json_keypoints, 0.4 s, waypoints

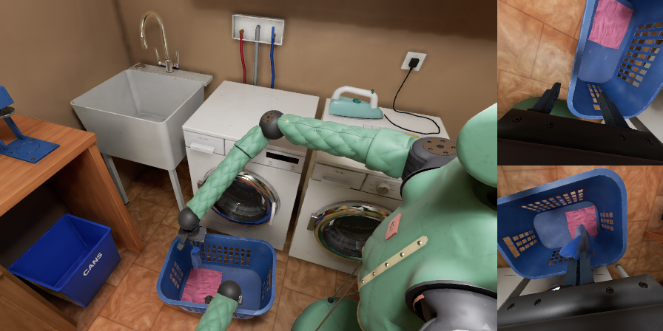R 784 -62 496, 0 -3 -100, 96 27 -1, 3. L 544 60 389, 4 -19 -98, 27 -94 20, 71. Camera 365 422 1549, 26 -69 -68, -93 -38 3
{"right": {"points": [783.7, -58.9, 616.2, 773.0, -65.3, 496.3, 794.9, -59.2, 496.2]}, "left": {"points": [539.1, 83.7, 506.8, 555.8, 17.4, 398.2, 531.5, 103.2, 380.2]}}

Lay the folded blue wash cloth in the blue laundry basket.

{"right": {"points": [782.8, -58.6, 470.4, 773.9, -64.5, 350.5, 793.2, -59.2, 350.5]}, "left": {"points": [539.2, 83.6, 507.0, 556.0, 17.3, 398.5, 531.7, 103.2, 380.4]}}
